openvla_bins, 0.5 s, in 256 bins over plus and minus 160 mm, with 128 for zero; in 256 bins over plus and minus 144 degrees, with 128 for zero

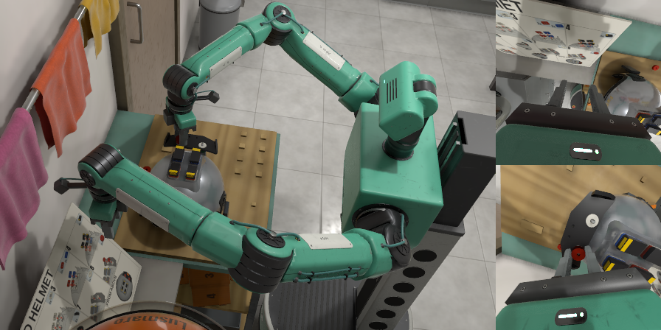R -191 -77 1497, -10 65 75, 44 71 -55, 26. L -313 137 1217, -9 65 76, 11 -75 65, 45. Base. Camera 1350, 10 -65 -75

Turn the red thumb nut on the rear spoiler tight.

128 128 128 125 151 154 37 128 128 128 128 128 128 105 128 128 128
